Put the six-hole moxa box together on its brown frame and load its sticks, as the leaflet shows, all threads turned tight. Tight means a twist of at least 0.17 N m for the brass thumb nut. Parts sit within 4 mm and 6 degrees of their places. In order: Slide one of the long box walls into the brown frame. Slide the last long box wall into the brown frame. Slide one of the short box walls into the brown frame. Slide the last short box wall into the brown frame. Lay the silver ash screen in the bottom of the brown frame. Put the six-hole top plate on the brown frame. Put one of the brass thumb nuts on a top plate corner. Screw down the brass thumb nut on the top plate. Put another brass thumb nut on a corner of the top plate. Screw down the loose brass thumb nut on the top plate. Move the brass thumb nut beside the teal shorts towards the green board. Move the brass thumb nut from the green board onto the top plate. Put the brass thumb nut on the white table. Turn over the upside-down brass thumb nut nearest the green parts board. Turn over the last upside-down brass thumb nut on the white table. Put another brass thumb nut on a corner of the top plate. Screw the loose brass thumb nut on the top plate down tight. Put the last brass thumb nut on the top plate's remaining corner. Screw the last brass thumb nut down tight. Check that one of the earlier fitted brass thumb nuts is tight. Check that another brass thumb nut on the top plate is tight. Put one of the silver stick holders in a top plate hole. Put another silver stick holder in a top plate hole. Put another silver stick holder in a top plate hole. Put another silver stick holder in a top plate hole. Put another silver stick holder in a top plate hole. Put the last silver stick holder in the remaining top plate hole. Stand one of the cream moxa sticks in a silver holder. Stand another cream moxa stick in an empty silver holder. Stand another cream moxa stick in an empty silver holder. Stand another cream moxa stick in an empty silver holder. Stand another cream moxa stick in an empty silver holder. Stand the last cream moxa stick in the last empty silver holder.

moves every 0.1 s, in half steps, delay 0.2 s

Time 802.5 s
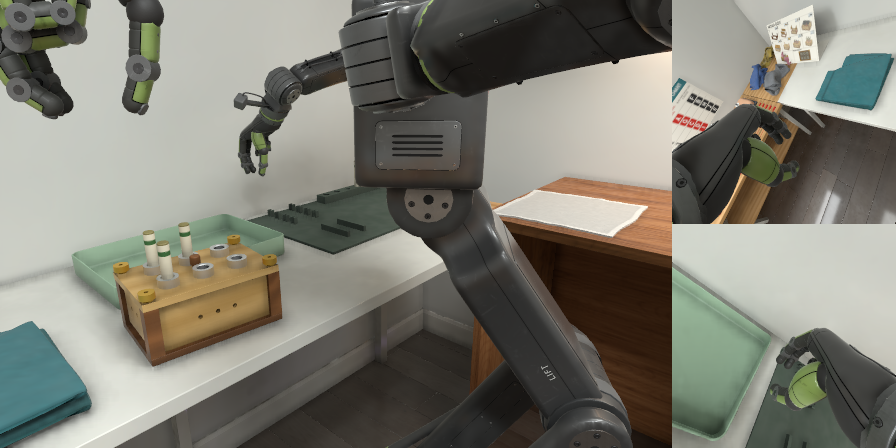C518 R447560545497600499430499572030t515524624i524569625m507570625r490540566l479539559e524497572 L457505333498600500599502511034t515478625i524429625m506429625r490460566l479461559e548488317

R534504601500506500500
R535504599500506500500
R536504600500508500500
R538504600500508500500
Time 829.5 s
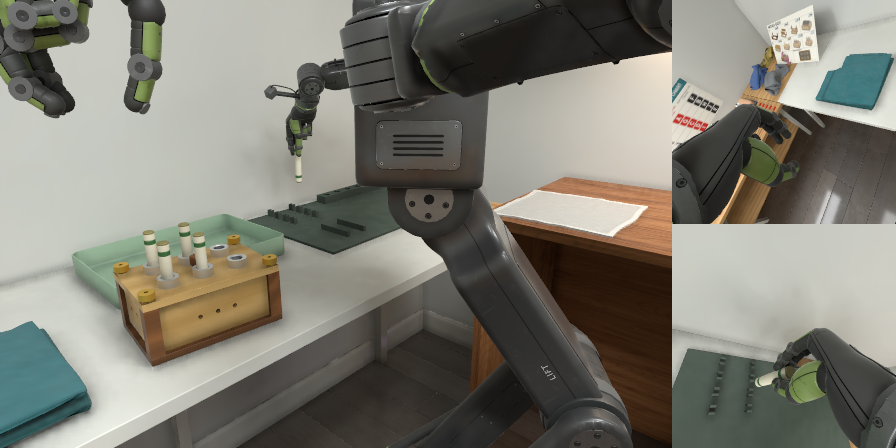C518 R466558592498600500462499592010t515533624i524556625m506560625r490543556l478542551e554502571 L457504333498600500599502511034t515478625i524429625m506429625r490460566l479461559e548489317

R466490403500490500500
R468492402497490499500
R471492401497492499500e437490504 Le500500500
R472492398500492500500
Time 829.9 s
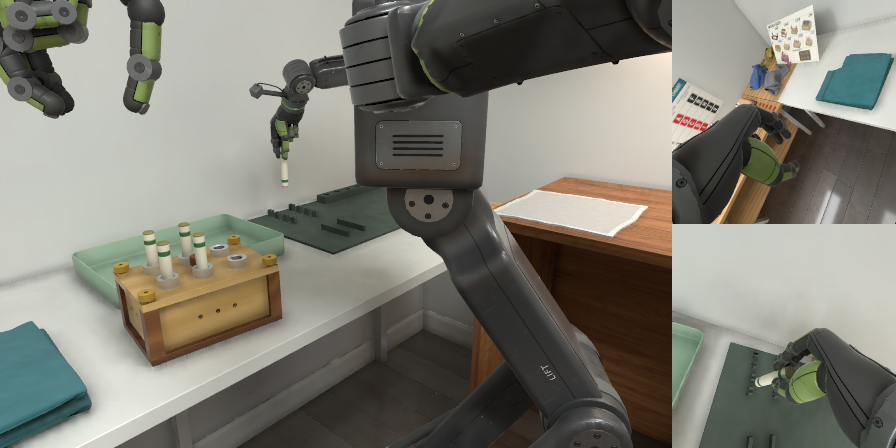C518 R458556567498600499454500589010t515533624i524556625m506560625r490543556l478542551e542501573 L457505333498600500599502511034t515478625i524429625m506429625r490460566l479461559e548489317

R473492400500492500500
R475494399499492498500
R476492401499492498500
R477494398498492501500e408490481
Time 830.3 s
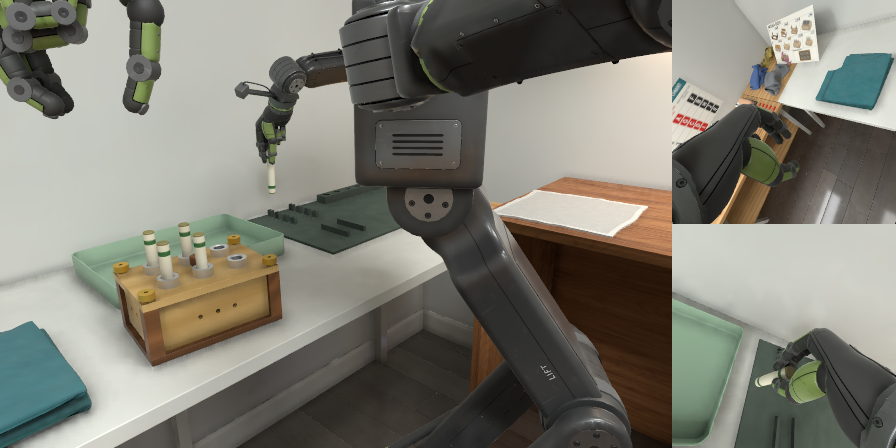C518 R453555548498600499450500586010t515533624i524556625m506560625r490543556l478542551e530500573 L457505333498600500599502511034t515478625i524429625m506429625r490460566l479461559e548488317

R479494399498492501500e403488470
R482494400499492498500e402492463
R481494398499492498500e400496455
R483494397500492500500e398484443
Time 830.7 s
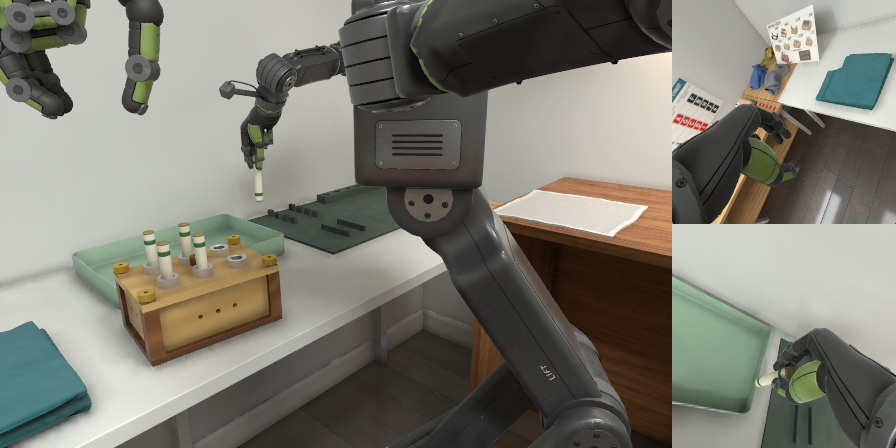C518 R448554525498600499445500583010t515533624i524556625m506560625r490543556l478542551e509498568 L457505333498600500599502511034t515478625i524429625m506429625r490460566l479461559e548489317

R484496399500492500500e404458431
R485496401498494501500e411442419
R488496399497494499500e419436408
R488492399500492500500t500511497i499496499e426446405
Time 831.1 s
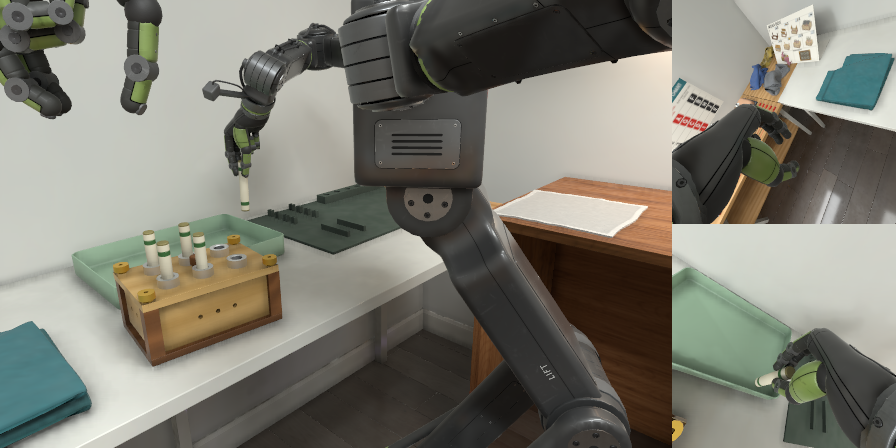C518 R445553502499600499440500580010t515533624i524556625m506560625r490543556l478542551e487493556 L456505333498600500599502511034t515478625i524429625m506429625r490460566l479461559e548488317

R489496401500492500500e435472405
R490498398497494499500e446472399
R491498400497494499500e455478399
R493500403500494500500e461492403
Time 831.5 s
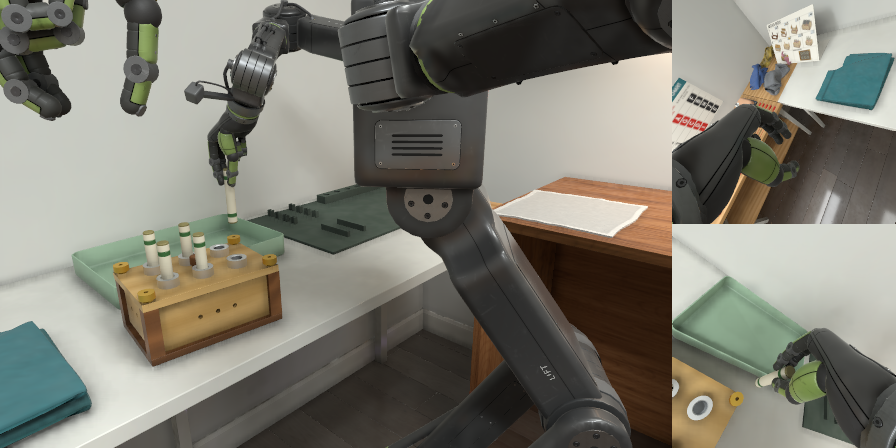C518 R443553479499600499436501577010t515534624i524556625m506560625r490543556l478542551e470483535 L456505333498600500599502511034t515478625i524429625m506429625r490460566l479461559e548488317

R494504420500494500500
R497506444498496501500
R498504472
R500500496
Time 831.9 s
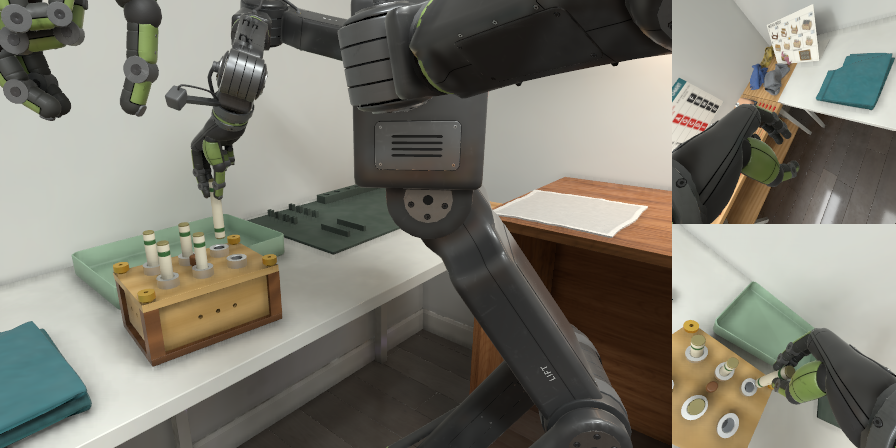C518 R441553459500600499433501574010t515534624i524556625m506560625r490543556l478542551e462480514 L456505332498600500599502511034t515478625i524429625m506429625r490460566l479461559e548489317

hold
hold
hold
hold
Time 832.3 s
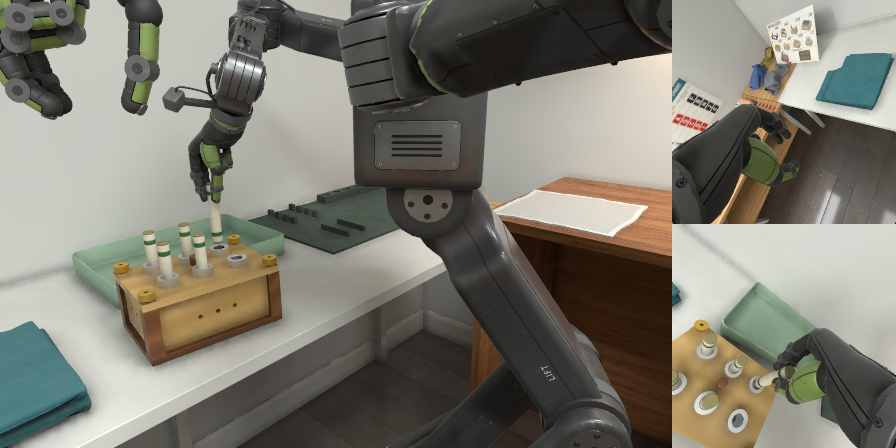C518 R441554457500600498433501574010t515534624i524556625m506560625r490543556l478542551e461481511 L456505333498600500599502511034t515478625i524429625m506429625r490460566l479461559e548488317

hold
R503498505
hold
hold
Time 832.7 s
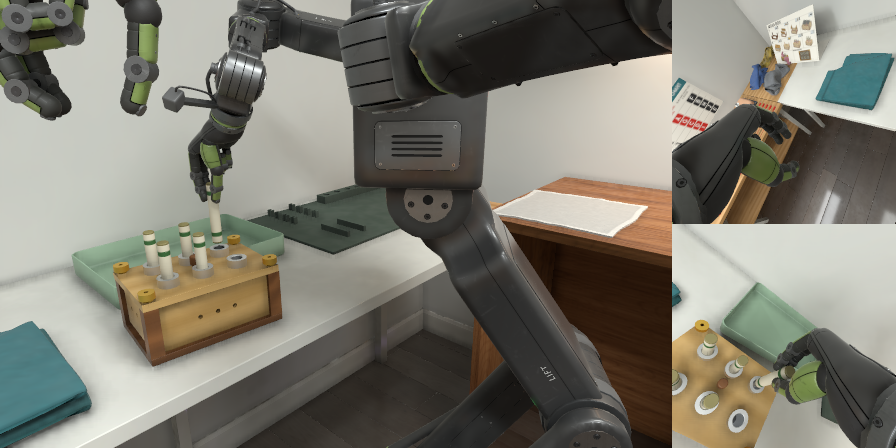C518 R441554457500600498433501574010t515534624i524556625m506560625r490543556l478542551e461481511 L456505333498600500599502511034t515478625i524429625m506429625r490460566l479461559e548489317

hold
hold
R502504499
R504510498
R503512501498498501500
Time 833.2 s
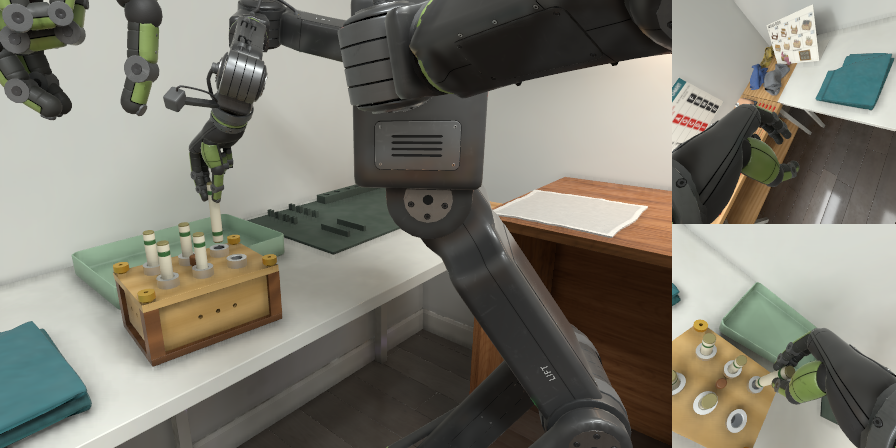C518 R441554457499600498433501574010t515534624i524556625m506560625r490543556l478542551e461481512 L456505333498600500599502511034t515478625i524429625m506429625r490460566l479461559e548489317

R501512502
R501514502
R503514501
R501508502
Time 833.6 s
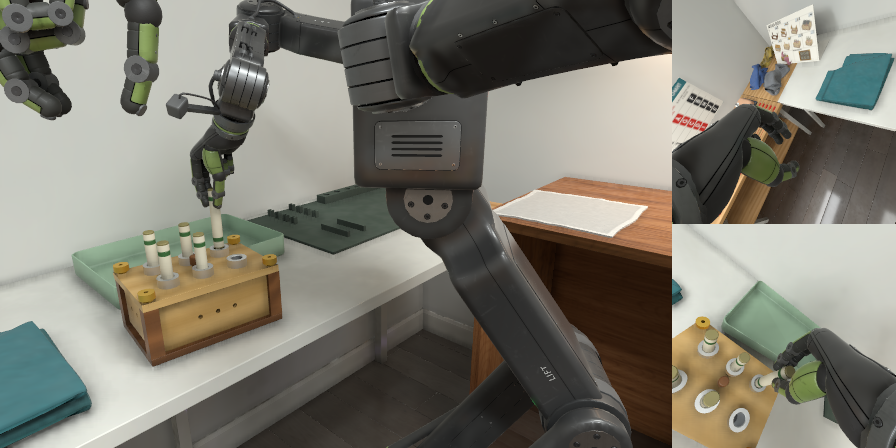C518 R441557457499600497432501573010t515534624i524556625m506560625r490543556l478542551e460484511 L456505333498600500599502511034t515478625i524429625m506429625r490460566l479461559e548489317

R501502502
hold
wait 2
R501514502
R501532502
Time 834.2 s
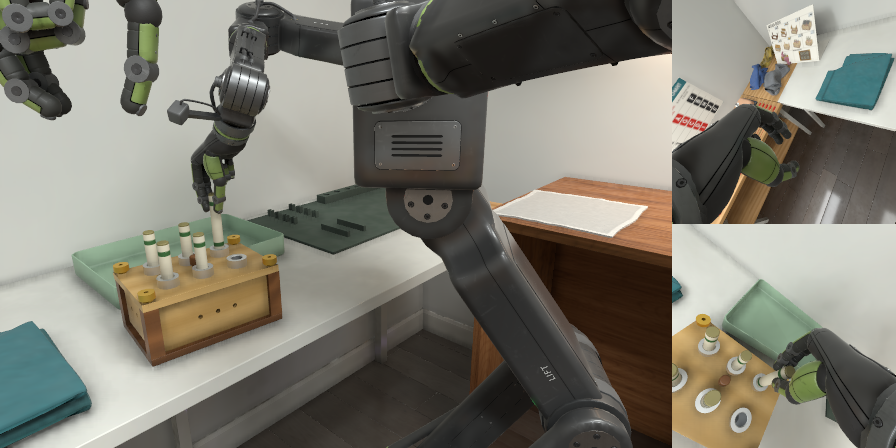C518 R441559457499600497432501573010t515534624i524556625m506560625r490543556l478542551e460484511 L456505333498600500599502511034t515478625i524429625m506429625r490460566l479461559e548489317

R501540502
R501538502
R501532502
R501522502
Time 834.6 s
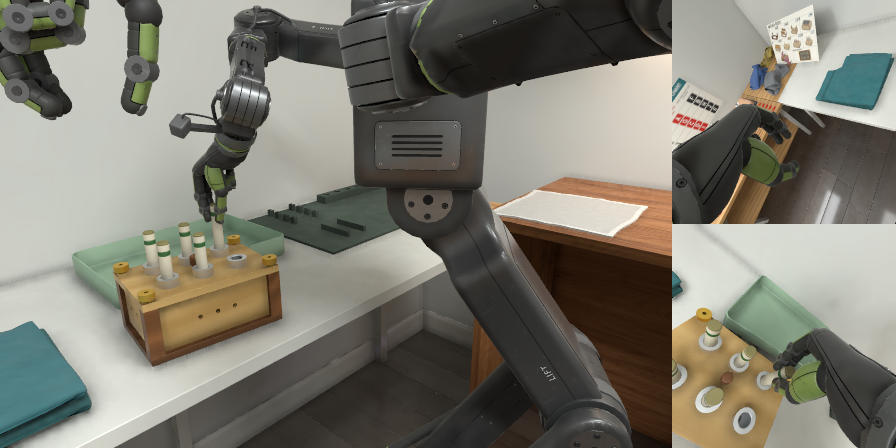C518 R441566457499600497432501573010t515534624i524556625m506560625r490543556l478542551e459490510 L456505333498600500599502511034t515478625i524429625m506429625r490460566l479461559e548489317

R501512502
hold
hold
Rt499510497m500494498
